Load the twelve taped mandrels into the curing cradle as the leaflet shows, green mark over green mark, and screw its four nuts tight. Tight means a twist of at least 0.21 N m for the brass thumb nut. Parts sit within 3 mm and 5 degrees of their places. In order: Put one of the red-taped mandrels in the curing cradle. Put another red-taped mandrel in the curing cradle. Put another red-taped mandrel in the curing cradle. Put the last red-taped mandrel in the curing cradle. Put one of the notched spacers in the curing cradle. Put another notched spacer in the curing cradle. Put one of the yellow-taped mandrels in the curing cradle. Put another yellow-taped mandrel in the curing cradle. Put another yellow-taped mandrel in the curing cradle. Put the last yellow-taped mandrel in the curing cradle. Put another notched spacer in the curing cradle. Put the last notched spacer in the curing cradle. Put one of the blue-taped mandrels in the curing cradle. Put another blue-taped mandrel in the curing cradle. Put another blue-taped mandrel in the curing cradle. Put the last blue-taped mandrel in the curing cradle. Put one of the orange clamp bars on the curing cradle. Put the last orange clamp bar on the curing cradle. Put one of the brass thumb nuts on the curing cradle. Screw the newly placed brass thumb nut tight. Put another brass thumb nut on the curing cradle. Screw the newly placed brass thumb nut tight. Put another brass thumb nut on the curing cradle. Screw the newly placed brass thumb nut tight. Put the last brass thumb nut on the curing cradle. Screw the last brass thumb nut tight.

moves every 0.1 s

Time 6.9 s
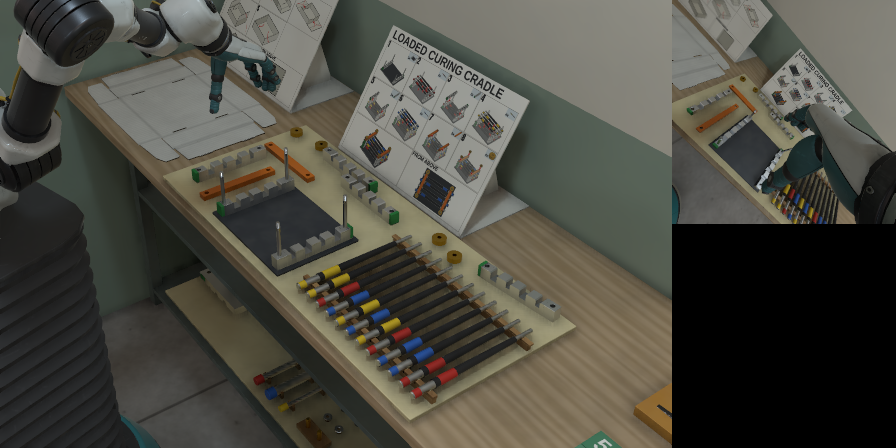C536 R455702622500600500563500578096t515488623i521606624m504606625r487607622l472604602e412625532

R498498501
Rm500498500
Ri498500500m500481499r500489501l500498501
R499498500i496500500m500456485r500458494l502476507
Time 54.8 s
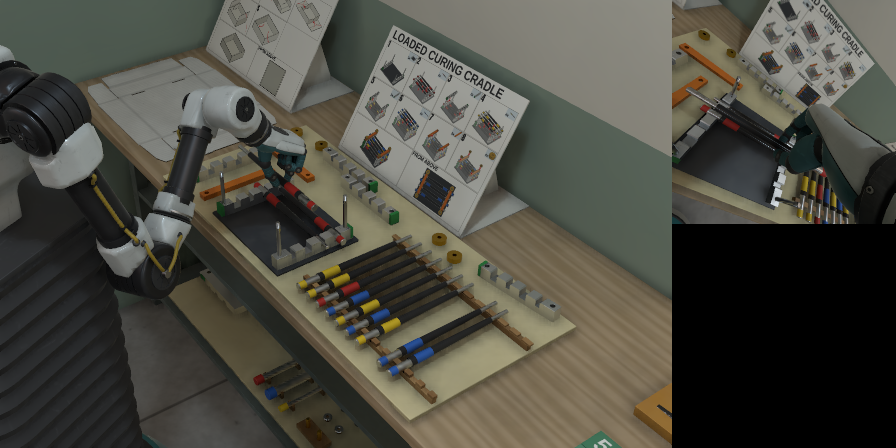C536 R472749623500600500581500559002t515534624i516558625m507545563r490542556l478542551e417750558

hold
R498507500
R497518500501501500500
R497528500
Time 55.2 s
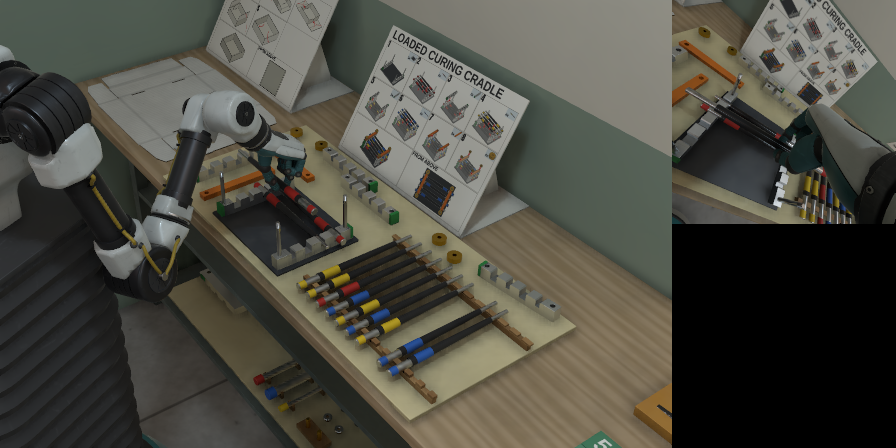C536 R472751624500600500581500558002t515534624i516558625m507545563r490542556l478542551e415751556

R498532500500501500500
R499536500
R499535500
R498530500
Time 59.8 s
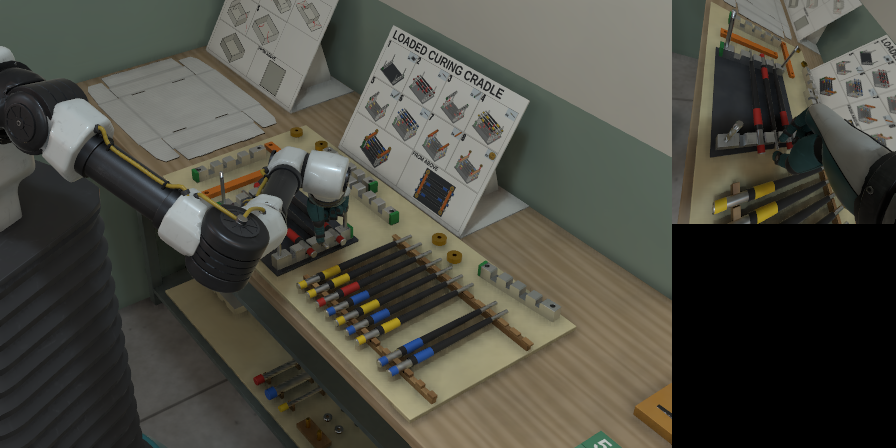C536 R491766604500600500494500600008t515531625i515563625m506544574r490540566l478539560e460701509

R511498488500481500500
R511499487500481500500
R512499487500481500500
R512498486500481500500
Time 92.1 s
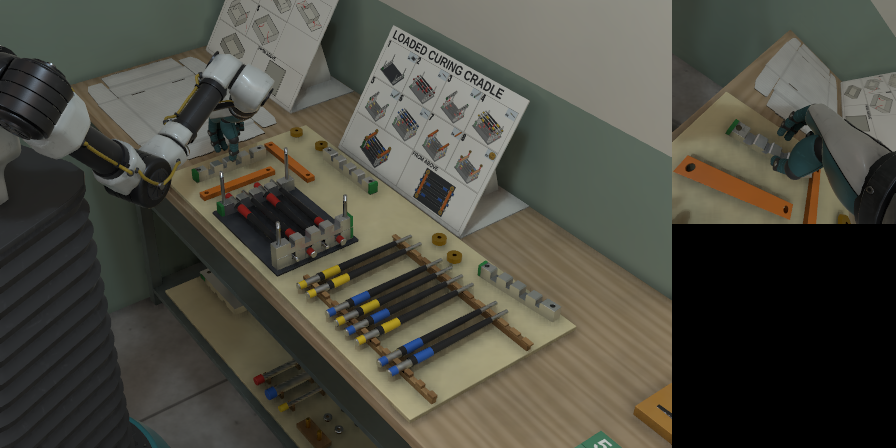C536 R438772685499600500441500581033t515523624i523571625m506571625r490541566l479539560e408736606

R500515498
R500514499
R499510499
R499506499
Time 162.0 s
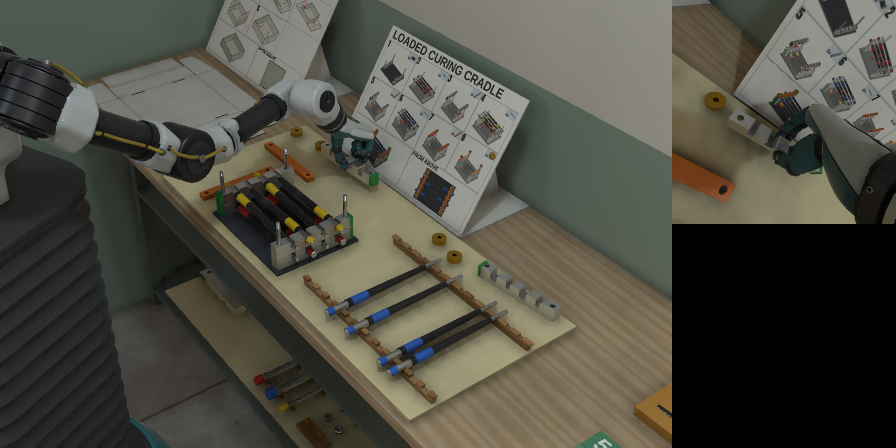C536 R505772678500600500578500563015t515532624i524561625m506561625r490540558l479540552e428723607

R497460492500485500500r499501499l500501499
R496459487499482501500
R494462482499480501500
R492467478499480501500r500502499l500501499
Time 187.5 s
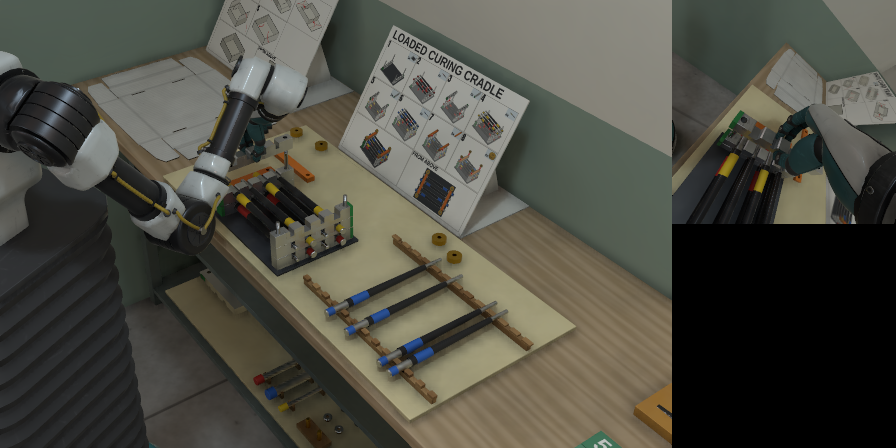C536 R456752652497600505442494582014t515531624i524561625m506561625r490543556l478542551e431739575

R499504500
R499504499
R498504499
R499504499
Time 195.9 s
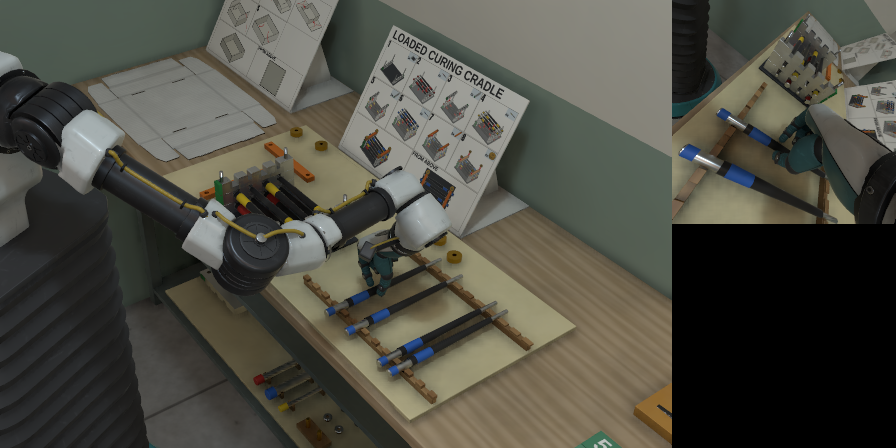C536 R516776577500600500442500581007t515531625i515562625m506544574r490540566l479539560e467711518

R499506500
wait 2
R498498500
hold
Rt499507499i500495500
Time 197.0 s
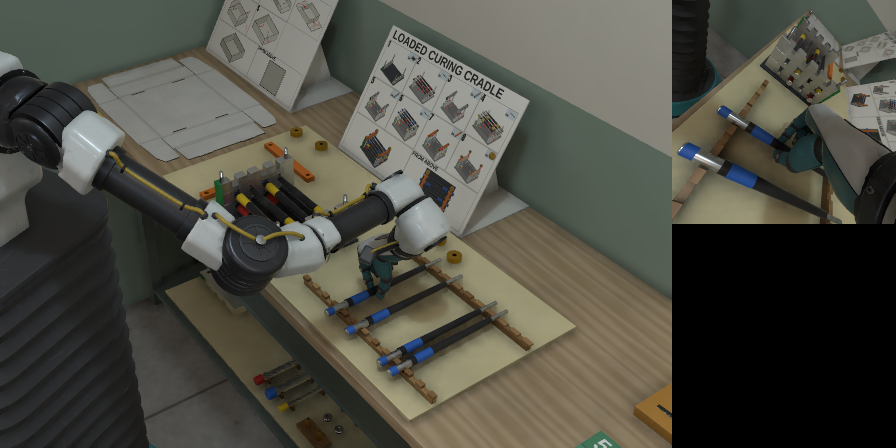C536 R516777577500600500442500581003t515533624i516559625m506544573r490540565l479539559e466712519

Rt501514495m500500497r500500497l501500497
Ri502488496m500500497r500500497
Rt501513496m500500497r500500497l501501498
Rm500500497l501500498
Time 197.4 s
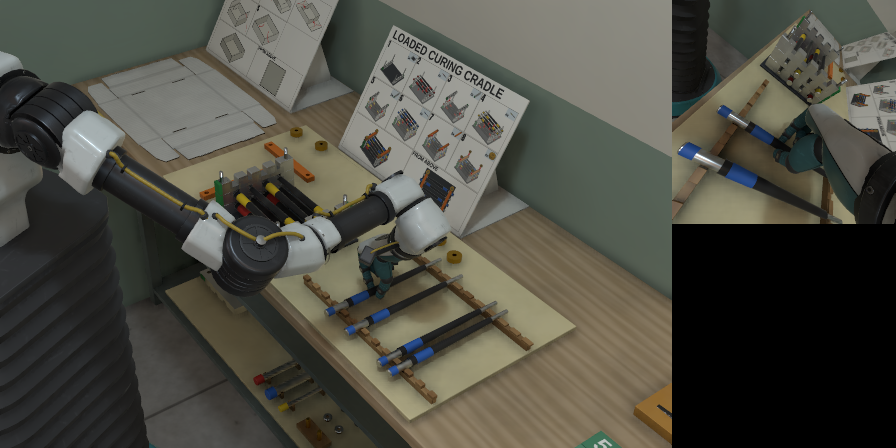C536 R516777577500600500442500581002t515534624i516558625m506544570r490540561l479540556e466713519

Rm500500497r500500497l500500498
Rm500500497l500500498
hold
Rm500500497r500501497l500501498
R498497500
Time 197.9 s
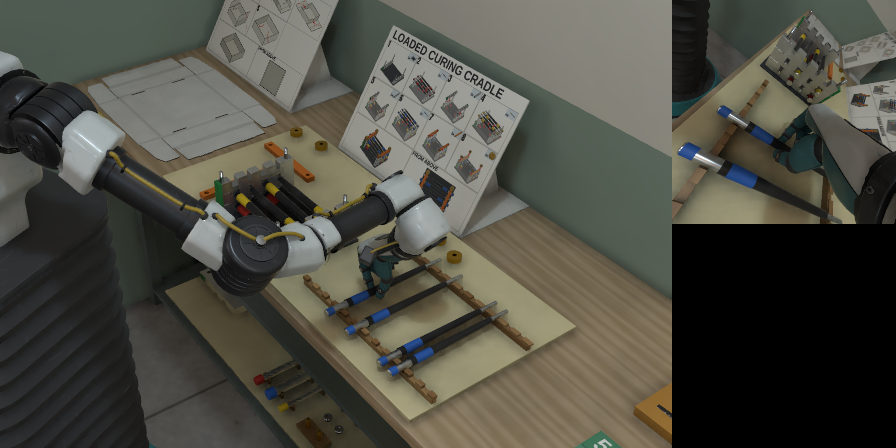C536 R516777577500600500442500581002t515534624i516558625m506544566r490540559l479540553e466712519

hold
Rm500501498r500501499l500501499
hold
hold
R498489500r499501499
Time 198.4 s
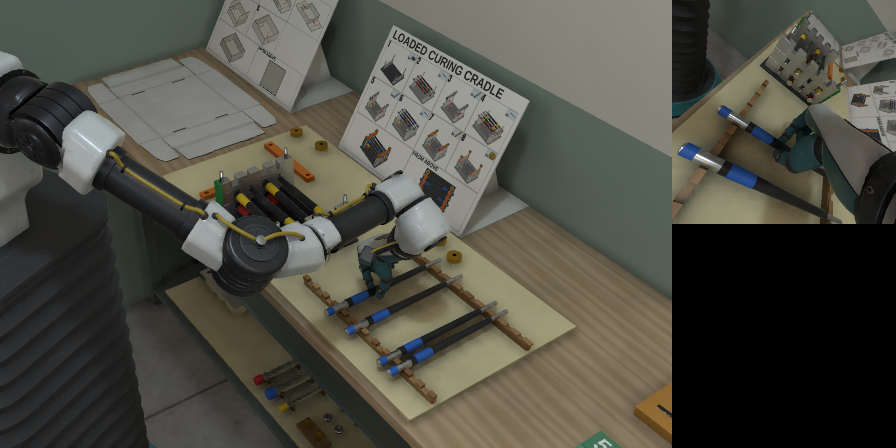C536 R516777577500600500442500581003t515534624i516558625m507545563r490542557l478541551e466712519

R499480500500501500500
R500470501500505500500
R499463505500509500500
R499458512500513500500
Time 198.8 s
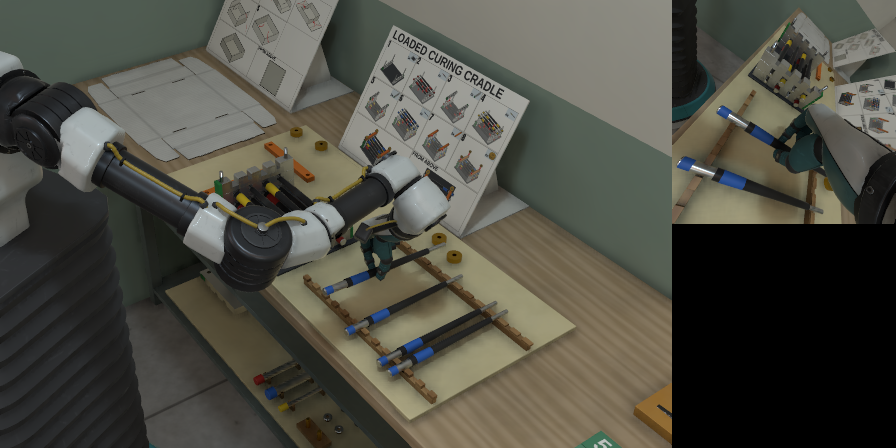C536 R516765578500600500449500586003t515534624i516558625m507545563r490542556l478541551e468704513

R499458520500517500500
R499462527500519500500
R498469531500519500500
R497476534501519500500
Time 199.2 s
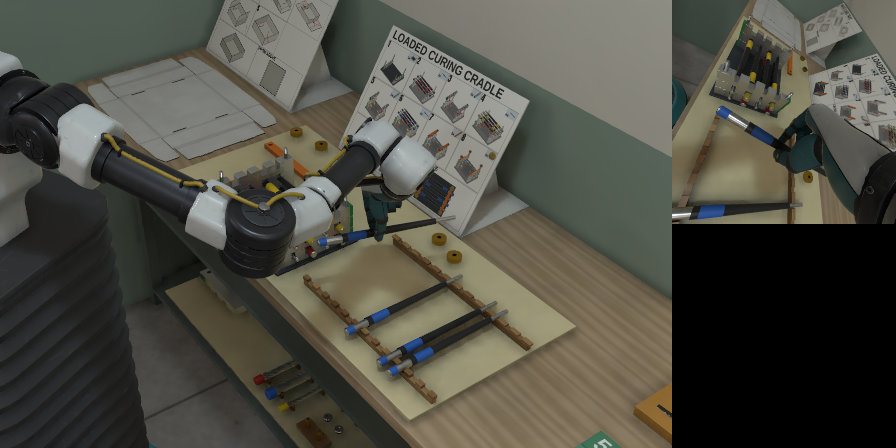C536 R516751590500600499473501596003t515534624i516558625m507545563r490542556l478541551e471695510

R495482535501519500500
R493486534500519500500
R492488534500519500500
R489490534500519499500
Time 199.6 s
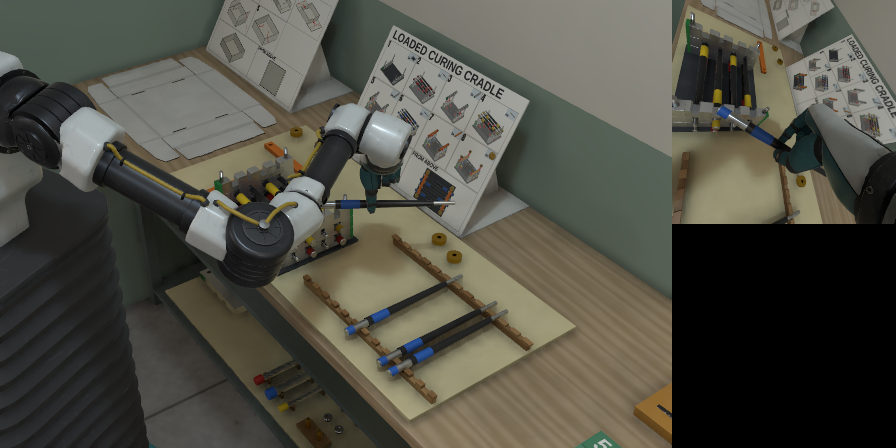C536 R514746604500600500500500600003t515534624i516558625m507545563r490542556l478541551e469704515

R487492534500519499500
R485494531500519500500
R483496530500519500500
R480497529500519499500
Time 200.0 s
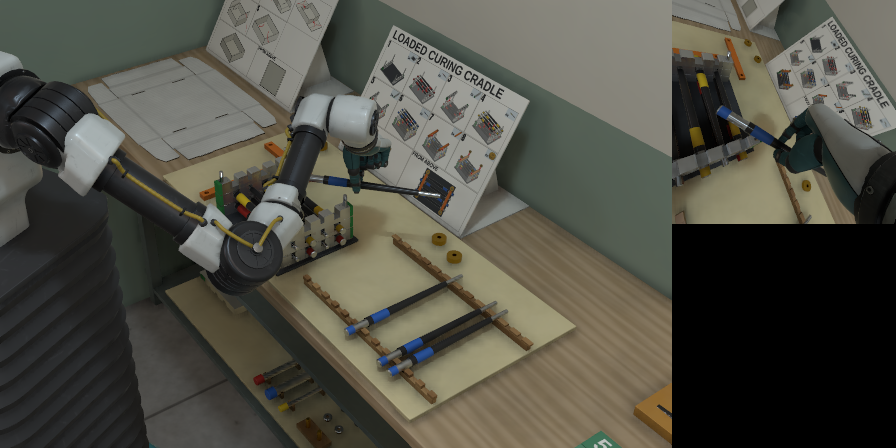C536 R508745617499600500527501596003t515534624i516558625m507545563r490542556l478541551e463720527

R477498528500519499500
R474498527500519499500
R472498525500519499500
R469498523500519499500
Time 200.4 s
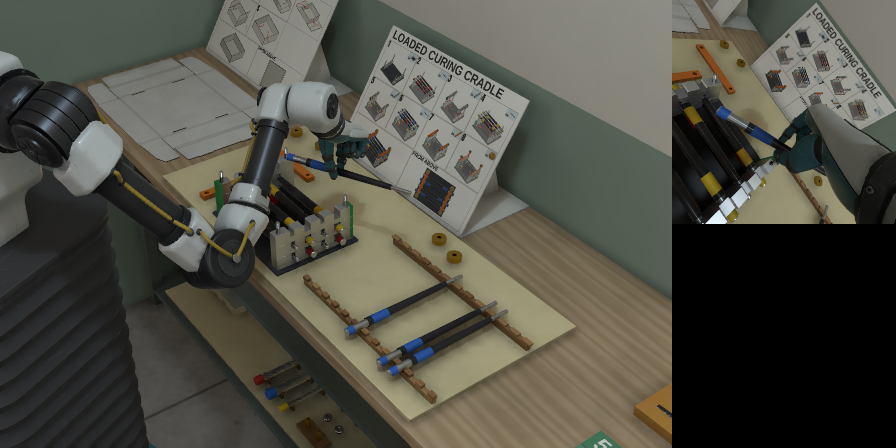C536 R497745627500600500552500585003t515534624i516558625m507545563r490542556l478541551e450735546

R466500522500519500500
R463500521499519500500
R460501519499518500500
R461501516499516499500
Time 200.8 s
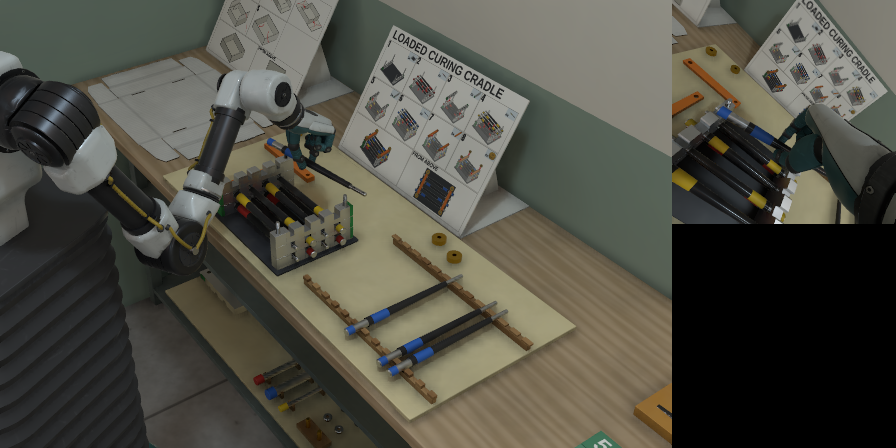C536 R482746636500600501573500569003t515534624i516558625m507545563r490542556l478541551e428744567

R464503512499514499500
R472505508499510500500
R480506505499506500500
R489503502500503500500
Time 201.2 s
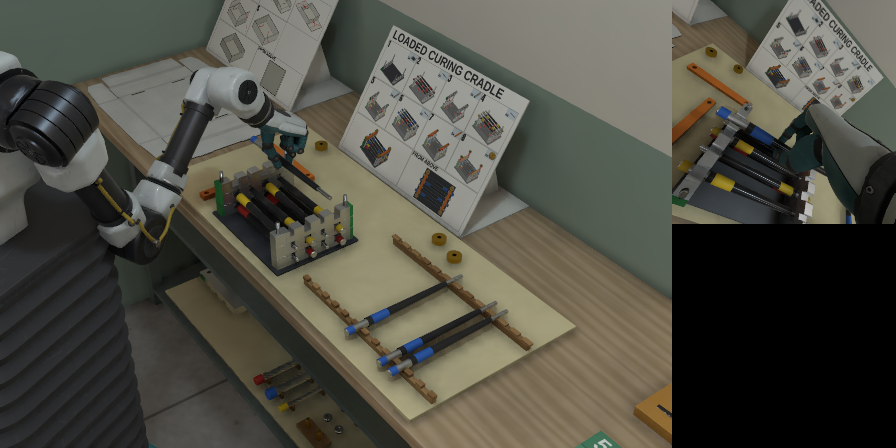C536 R472748639500600500581500558003t515534624i516558625m507545563r490542556l478541551e410745577

hold
hold
hold
hold
Rt503513496r500501500
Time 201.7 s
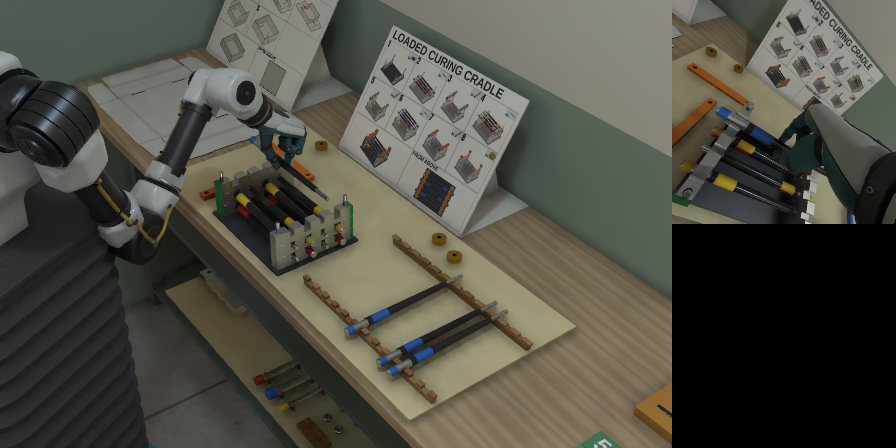C536 R472748639500600500581500558003t515534624i516558625m507545563r490542556l478541551e408745577

hold
hold
hold
hold
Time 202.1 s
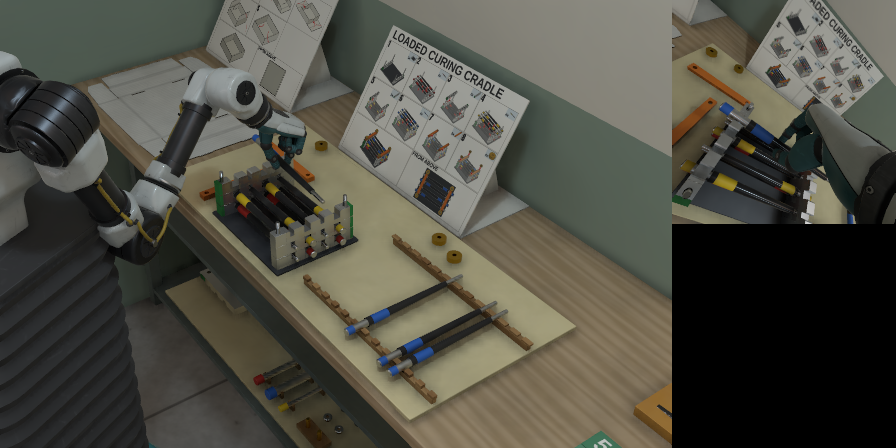C536 R472748639500600500581500558003t516534624i516558625m507545563r490543556l478541551e408745577

R499499499
hold
hold
hold
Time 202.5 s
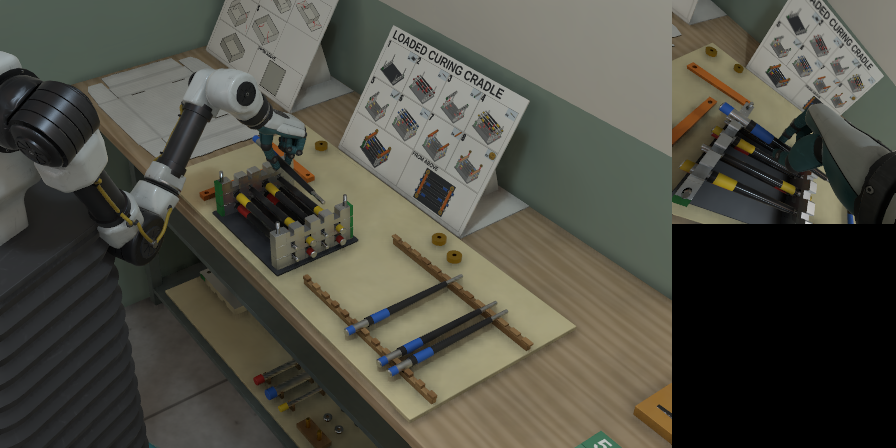C536 R472749639500600500581500558003t516534624i516558625m507545563r490543556l478541551e408745577

R499504499500498500500
R499511498500495499500
R499520497t500513496
R499523498
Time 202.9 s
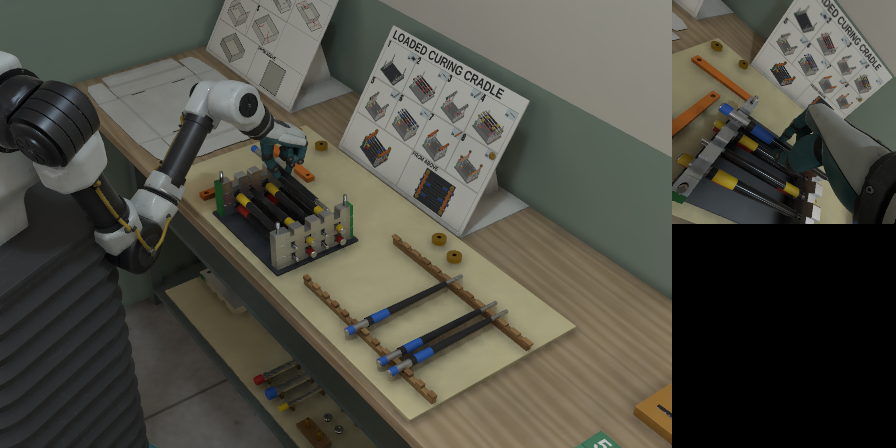C536 R472755638500600500579500562003t516534624i516558625m507545563r490543556l478541551e408747573

R499522499
R499517500500500500500
R499511500
R498507500
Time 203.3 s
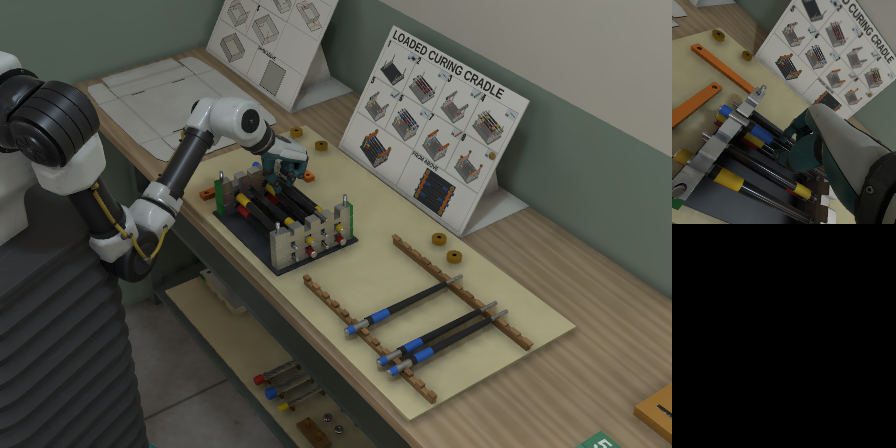C536 R472762638500600500579500562003t516534624i516558625m507545563r490543556l478541551e406749569

hold
R499500500
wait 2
Rt501510497i502491497
Rt500503499i500497499
Rt500499500i500501500
R499499500t500497500i500503500
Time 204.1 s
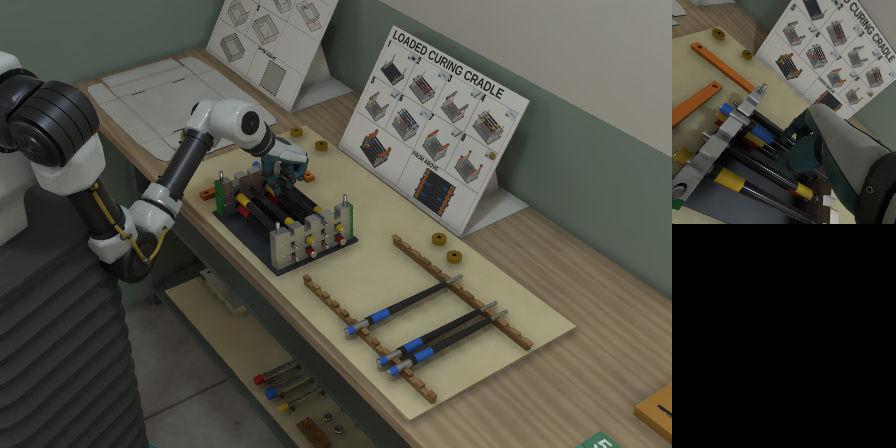C536 R472763638500600500579500562005t516532624i516560626m507545563r490543556l478541551e406749569

Ri500503500
hold
Rm500500501
Rm500501503r500500503l500499504
Rt499500500i499501500m500499506r500499504l500499503
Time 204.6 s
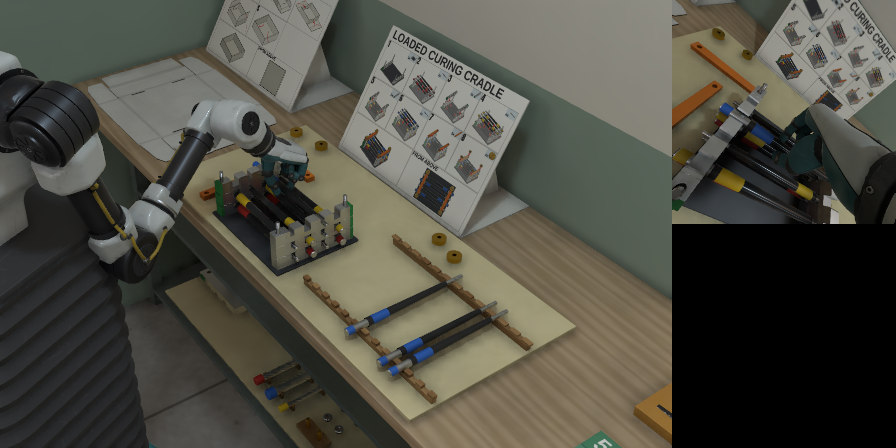C536 R472763638500600500579500562008t516531624i516562626m507545564r490543557l478541552e406749569

Rm500497506r500498507l501498506
Rm500499506l501499504
R498497499i500499500m500501504r500500503l500500503
R499490499i500499500m500501503r500500502l500500502
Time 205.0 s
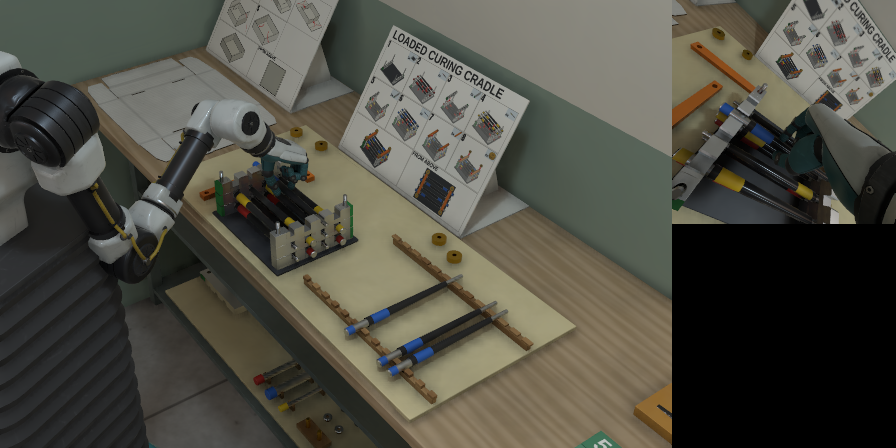C536 R472763638500600500579500562008t515531624i515563626m507544571r490541563l478539558e406749569

R500482498500501500500r500500502
R507477489500504500500m499500502
R515477477500509500500m499500501r500499501
R524481464500513500500m500500501r500499501
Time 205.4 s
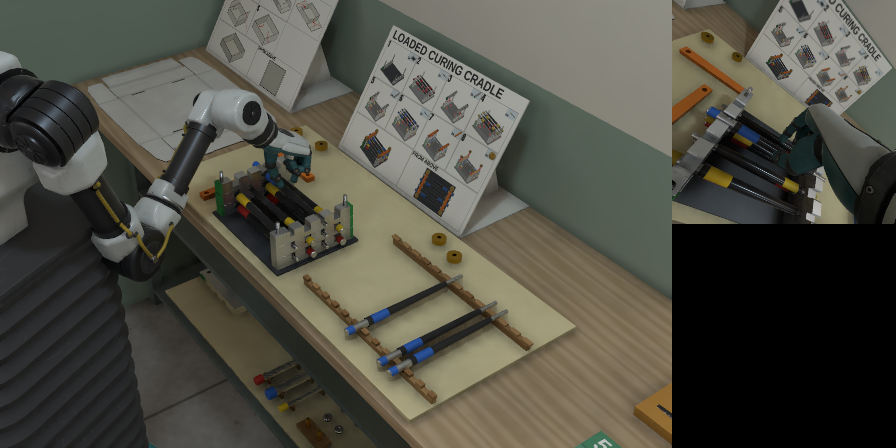C536 R475756634500600500582500557008t515531624i515562626m506544574r490541565l478539559e411748568

R529486456500516500500
R531490454500518500500
R531493455500519500500
R530494456499520500500
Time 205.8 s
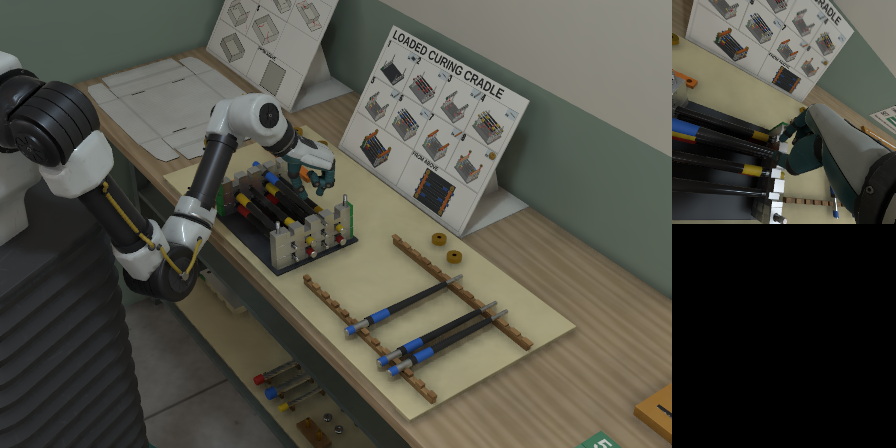C536 R489752615500600500594500535007t515531624i515562626m507544574r490540566l478539559e427748552

R528495458499520500500
R527496459500520500500
R527497459500520499500
R526498461499520500500
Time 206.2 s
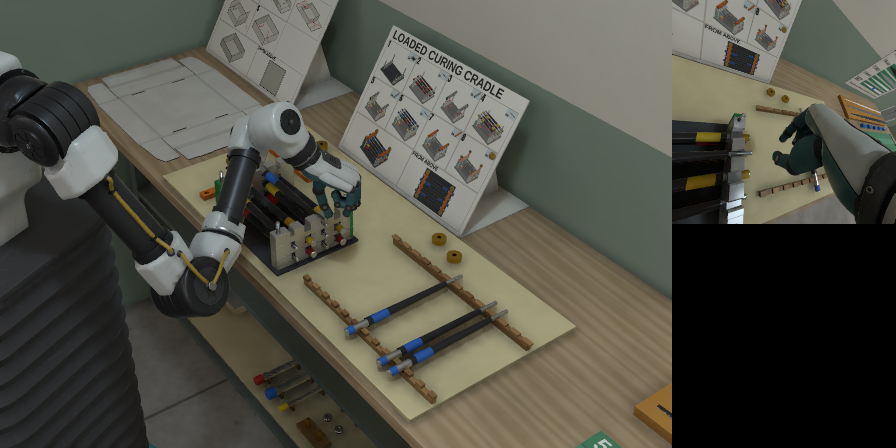C536 R501751598500600500600500507007t515531624i515562626m507544574r490540566l478539559e442741534

R526498462499520500500
R527498462500521500500
R527498461500521500500
R526499462500520500500
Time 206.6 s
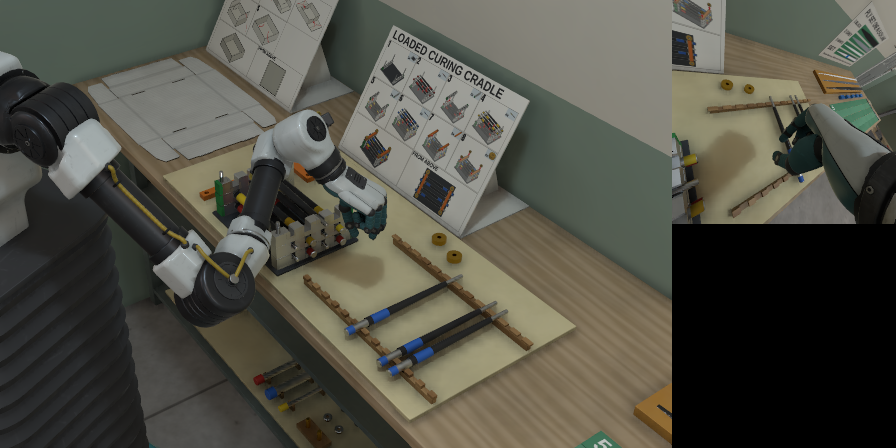C536 R512751582500600500597500477007t515531624i515562626m507544574r490540566l478539559e454727518

R526500461500520499500
R527501461500520499500
R528503460500520500500
R529505459500520500500
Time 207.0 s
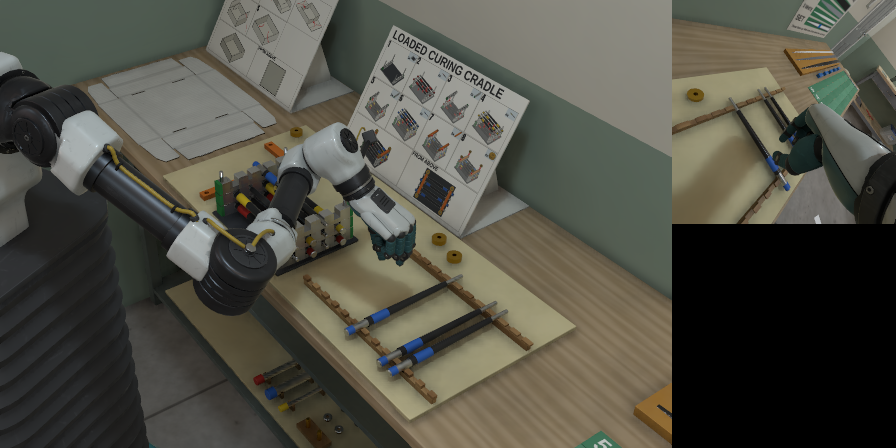C536 R524752566500600500587500451007t515531624i515562626m507544574r490540566l478539559e464707506

R530507457500520500500
R529511457500519500500
R529515457500519500500
R525522463500516500500
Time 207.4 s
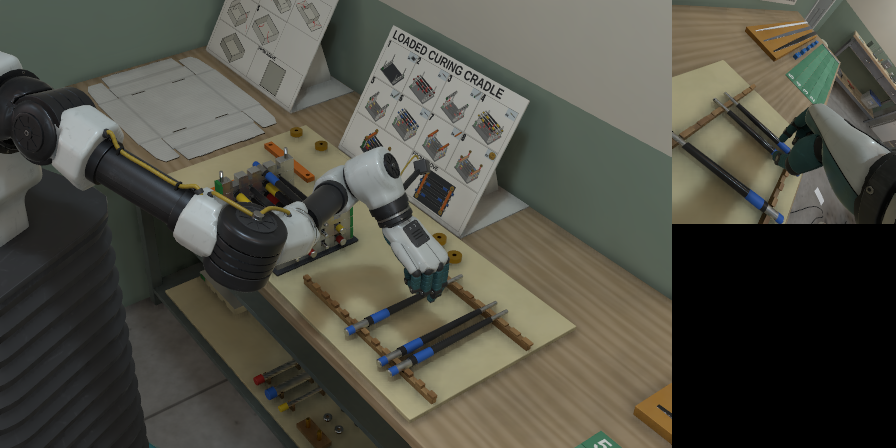C536 R537757548500600500570501429007t515531624i515562626m507544574r490540566l478539559e467697504

R518526472499513499500
R509525484499509499500
R503521493499506500500
R499511499
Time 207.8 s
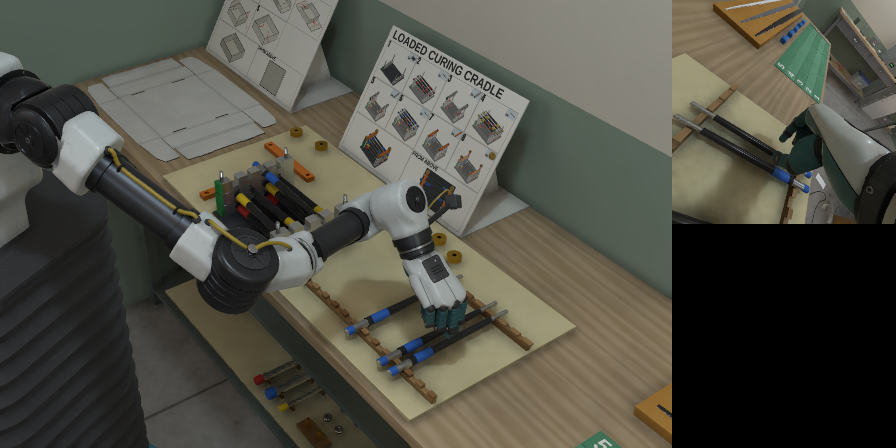C536 R543768540499600500559501419007t515531624i515562626m507544574r490540566l478539559e463712510

hold
hold
R499498500500500499500
hold
